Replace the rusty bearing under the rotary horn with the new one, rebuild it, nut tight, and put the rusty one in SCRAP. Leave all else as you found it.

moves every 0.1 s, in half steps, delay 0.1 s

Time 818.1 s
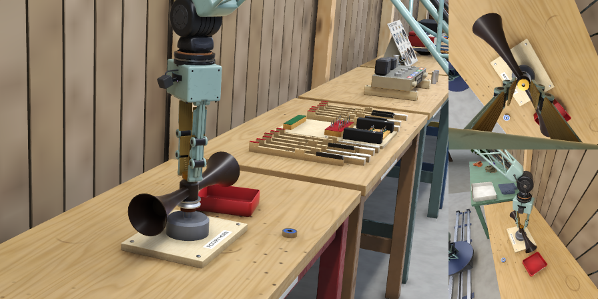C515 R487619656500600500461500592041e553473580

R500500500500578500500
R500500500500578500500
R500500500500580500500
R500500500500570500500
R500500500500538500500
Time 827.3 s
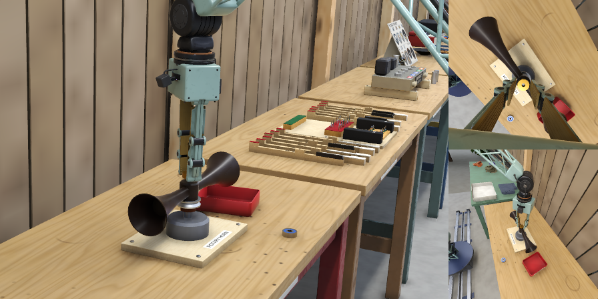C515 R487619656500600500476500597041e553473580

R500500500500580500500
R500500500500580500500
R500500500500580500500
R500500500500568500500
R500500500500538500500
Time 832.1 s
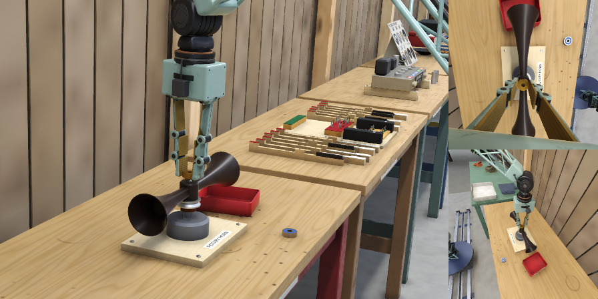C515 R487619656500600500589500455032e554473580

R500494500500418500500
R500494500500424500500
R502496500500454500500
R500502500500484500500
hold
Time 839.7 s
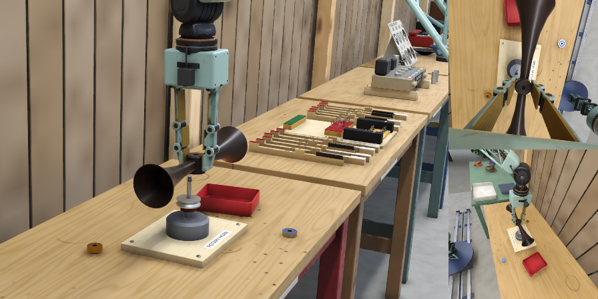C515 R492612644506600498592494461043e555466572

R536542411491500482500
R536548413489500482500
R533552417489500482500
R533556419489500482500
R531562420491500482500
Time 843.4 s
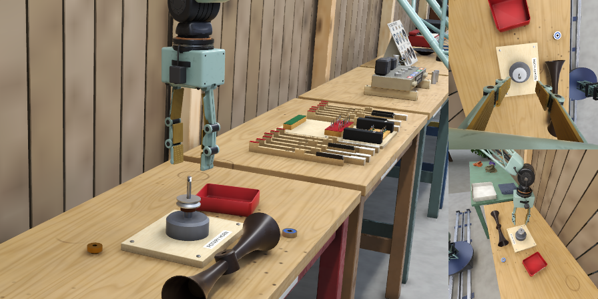C515 R487614655501600498579498439074e554473580

R500582502
R502578498
R500560500
R500540500502500500500
R500518500
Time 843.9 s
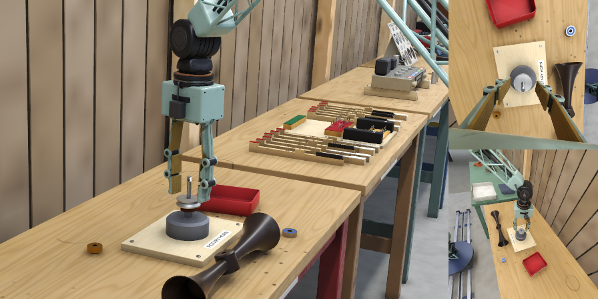C515 R487633656500600499579499438074e550480584

hold
hold
R502500500500500500468
hold
hold
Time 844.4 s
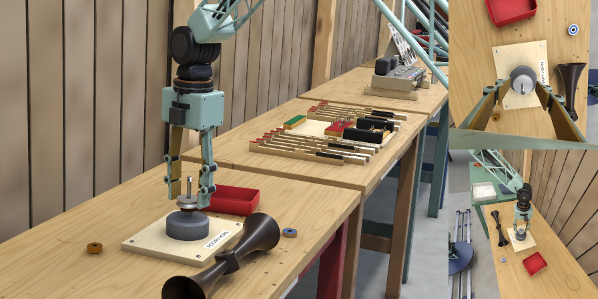C515 R487635656500600500579500438074e550480585

hold
hold
R500500498
hold
hold
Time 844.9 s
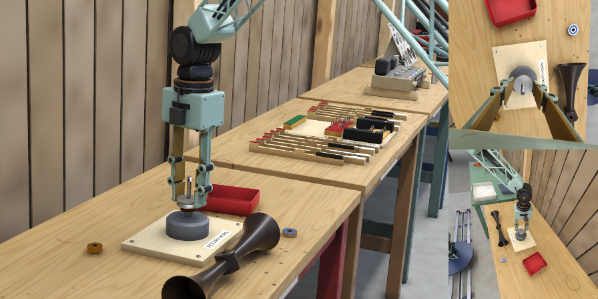C515 R487635656500600500579500438053e550480585

R500480500
R500458500
R500440498
R500436498
R500436498
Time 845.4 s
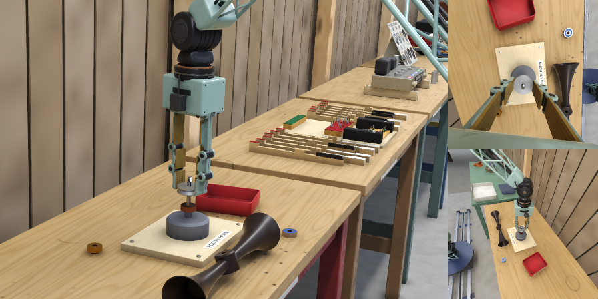C515 R487624656500600500579500438053e552475581

R498436500
R486444499
R472454499500498500500
R447488501500494498500
R425520501500492500500
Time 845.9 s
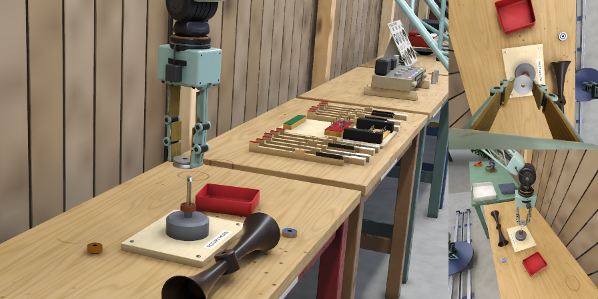C515 R483611656500600500579500439053e554471578

R413550500500492500500
R415562499502492500500
R419572500503492505500
R423576500501492504500
R427580499501492504500
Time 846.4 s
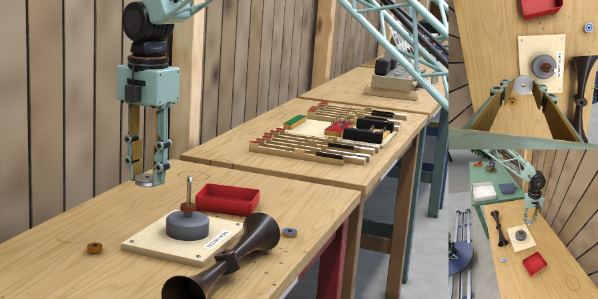C515 R459627656502600499584498446053e535493583

R429584499501492504500
R437588499503492505500
R445588500503492505500
R462578499501494504500
R478562500502496502500
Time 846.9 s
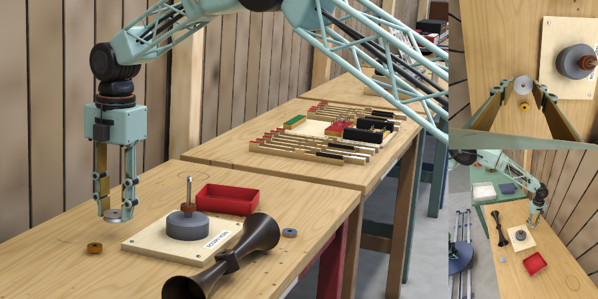C515 R443649655501600499588498452053e522513586

R490544500
R496530501502500502516
R500516500
hold
hold
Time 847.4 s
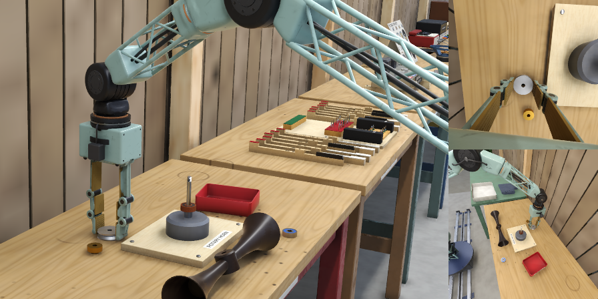C515 R442656655500600500588500453053e521517587

hold
hold
hold
hold
R500478500
R502452500500500500485
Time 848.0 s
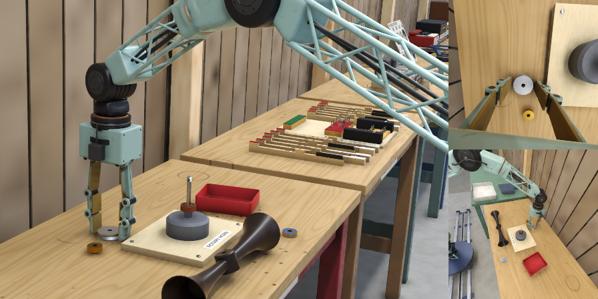C515 R442656655500600500588500453069e521516587

R512424500500502500500
R524412500500506500500
R543404500500508500500
R557406502498508500500
R571416503498508498500
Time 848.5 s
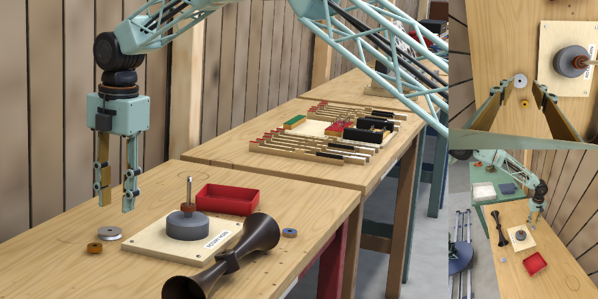C515 R449634655499600501586501449054e530498583

R579424502498510498500
R586430499496510497500
R591438502496508497500
R597454501496508497500
R600468500499508496500
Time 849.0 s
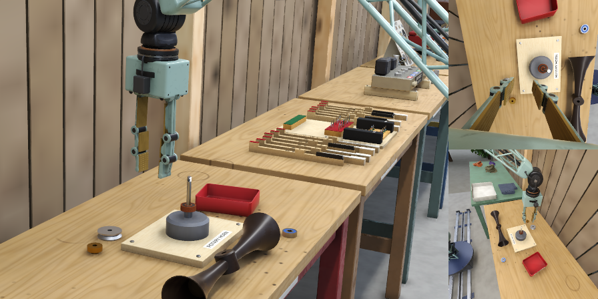C515 R471615656498600501581502442054e548477579

R581498500499506496500
R555528502497504495500
R528560503
R510580502498502498500
R500588500
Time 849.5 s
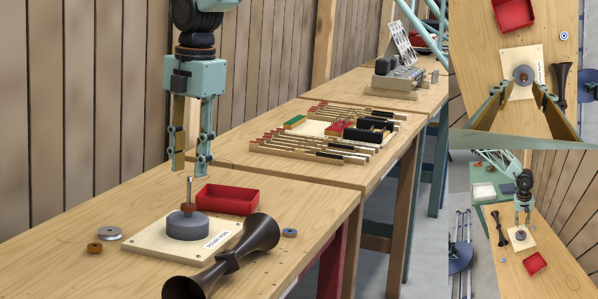C515 R487619656499600500579501439054e554473580

R500582500500500498500
R500562500
R500544500
R500520498
hold
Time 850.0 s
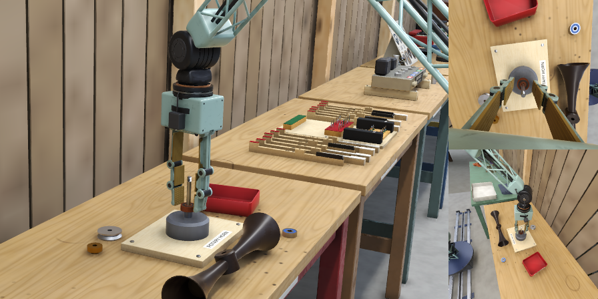C515 R487639656500600499579499438054e549483586

hold
R502500500502500500468
hold
R500500500500500500500
hold
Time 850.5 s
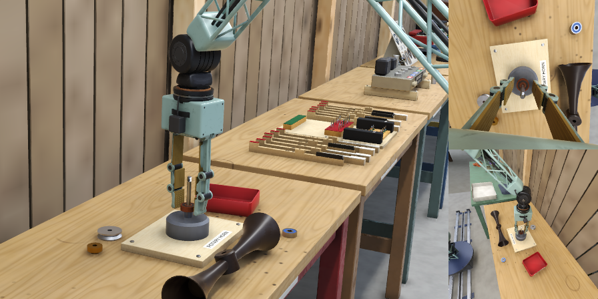C515 R487639656500600500579500438050e549482585

hold
hold
hold
hold
R500480498
R500460498
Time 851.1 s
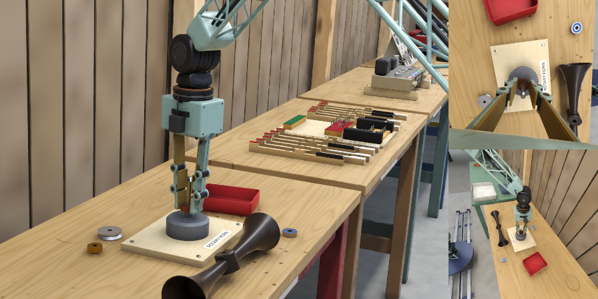C515 R487639656500600500579500438033e549482585

R500438498
R500424500
R502428498
R500446500
R500472502
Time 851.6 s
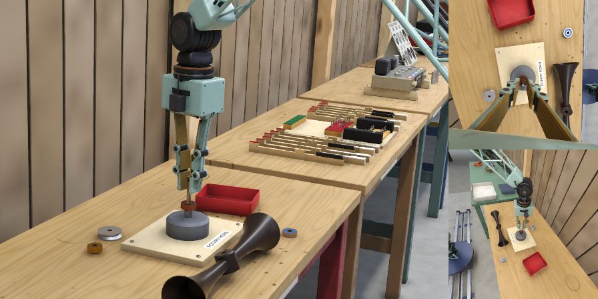C515 R487624656500600500579500438022e553475581

hold
hold
hold
hold
R500500500500500500530
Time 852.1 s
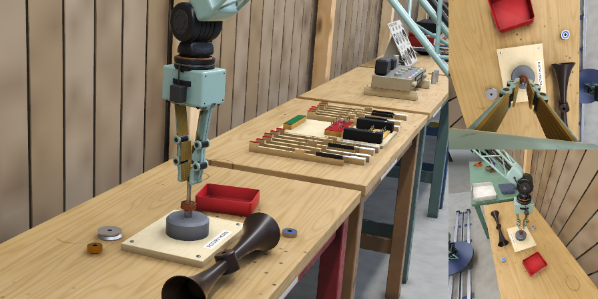C515 R487622656500600500579500438022e553474581

hold
hold
hold
hold
hold
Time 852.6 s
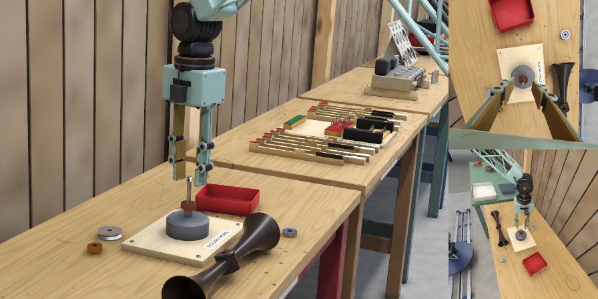C515 R487622656500600500579500438052e553474581

R500506500
R500520500
R500538500
R500550500
R498556502
R498556500
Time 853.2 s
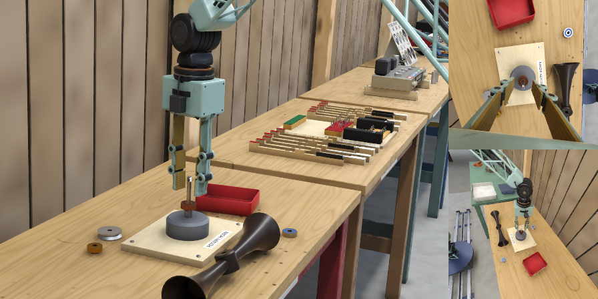C515 R487631656500600500579500438052e550479584

R500550500
R500536500
R500526500
hold
hold
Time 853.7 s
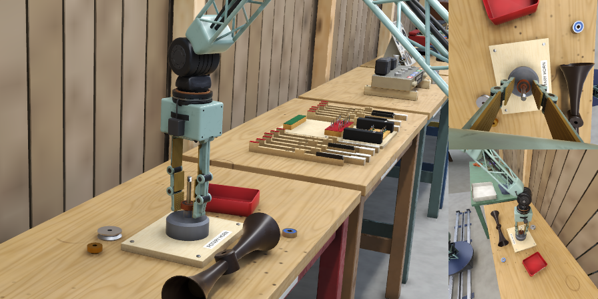C515 R487641656500600500579500438052e548484586

hold
R500500500500500500468
hold
hold
hold
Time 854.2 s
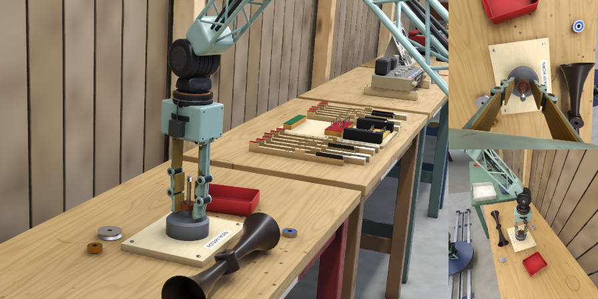C515 R487641656500600500579500438041e548484586

hold
hold
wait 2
R500492500
R500484500
R500476500
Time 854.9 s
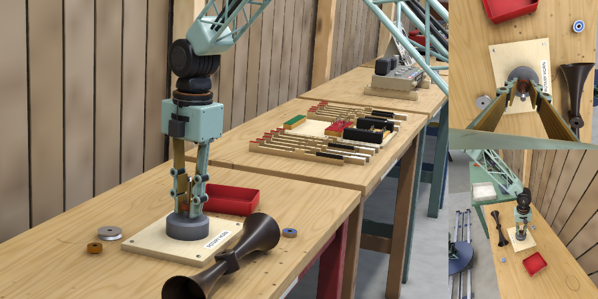C515 R487641656500600500579500438033e548483586

R500468500
R500462500
R500462502
R500456500
R500464500
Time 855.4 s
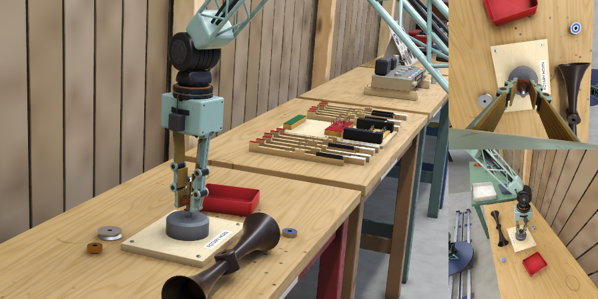C515 R487637656500600500579500438033e549482585

hold
hold
R500476500
R500466500
R500460500
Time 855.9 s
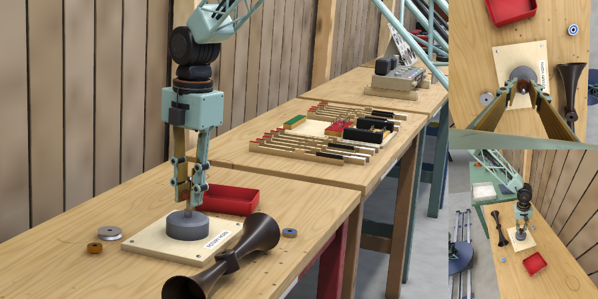C515 R487634656500600500579500438033e550480584

R502460500
R500460500
R500458500
R500460498
R502460498
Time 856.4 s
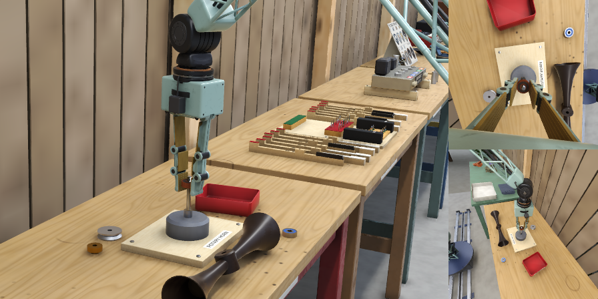C515 R487627656500600500579500438033e552477582

R502460500
R500458500
R500456500
R502454498
R504460503
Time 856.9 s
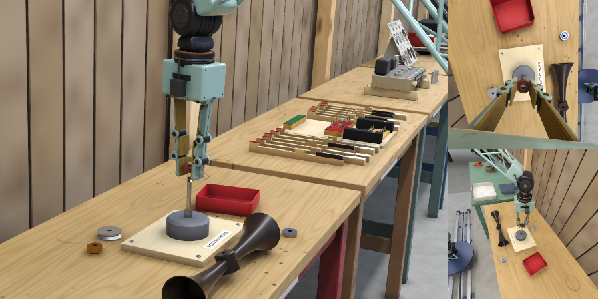C515 R487618656500600501579501438033e553473580

R506474513
R517480540
R528494570
R535508590
R537524598
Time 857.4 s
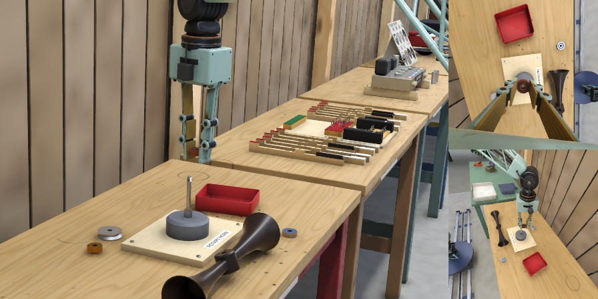C515 R491611667500600499579499438033e556474583

R539536600
R539540599
R538546594
R536552594
R534558592
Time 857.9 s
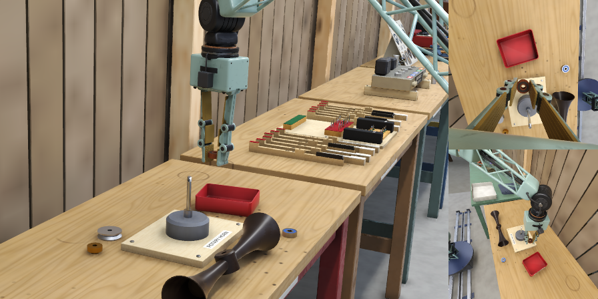C515 R502623696500600498579499438033e560494605

R533562589
R530568581
R528570568
R518564546
R508548526
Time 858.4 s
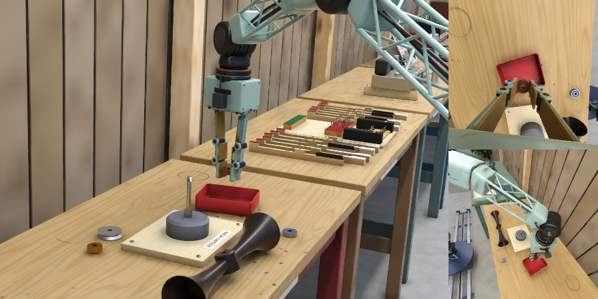C515 R510638715500600498579499438033e563512618

R502526511
hold
hold
hold
R500518500
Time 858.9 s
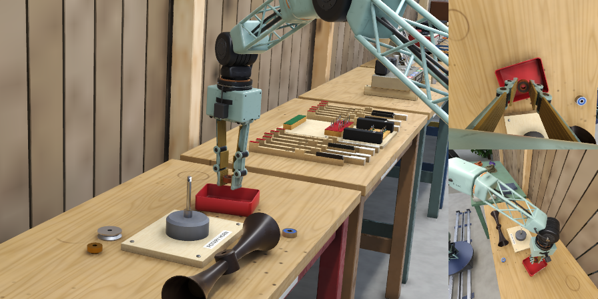C515 R510643717500600500579500438033e563516620

R500536500
R500550500
R500548498
R500536500
R500526500502500500515
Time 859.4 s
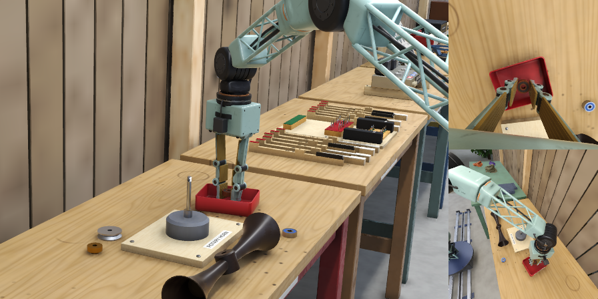C515 R510654717500600500579500438033e562522622

R500512500
hold
hold
hold
hold
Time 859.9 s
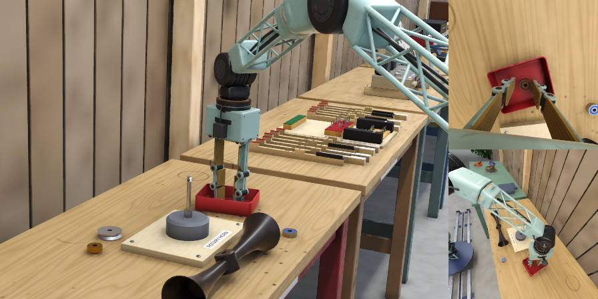C515 R510656717500600500579500438048e561522622

R500478500
R500454500
R503436496
R508436489498500500506
R526442466498500500500
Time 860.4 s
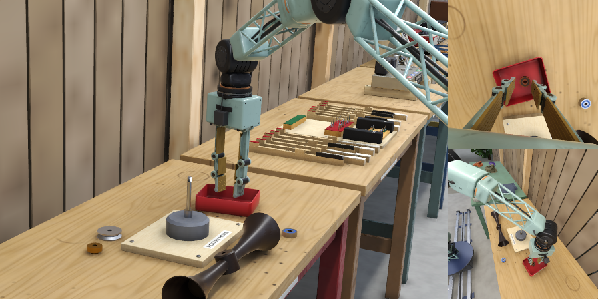C515 R511644716500600500579500438048e563514619

R547452443
R563466424
R568480417
R571496413
R571504413
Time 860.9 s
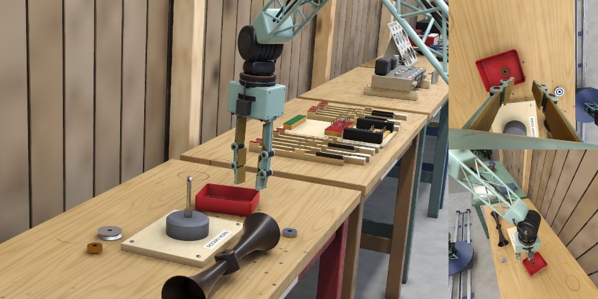C515 R527637696499600502579502438054e573487607

R570514415
R570522417
R565534422
R555544431
R537548454
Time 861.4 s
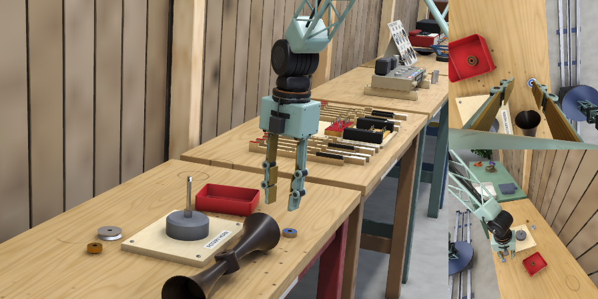C515 R545644675499600502579502438054e581474599

R520542477
R507526493
hold
R500500500
hold
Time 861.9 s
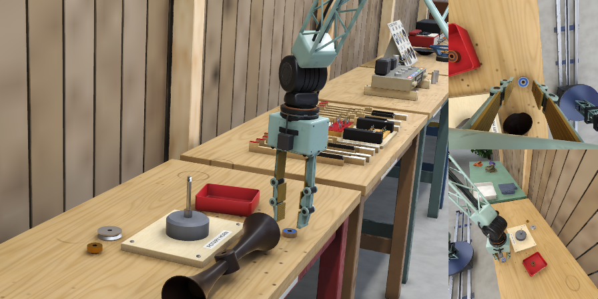C515 R548649672500600500579500438054e581476601

hold
hold
R500516500
R500530500
R500536500
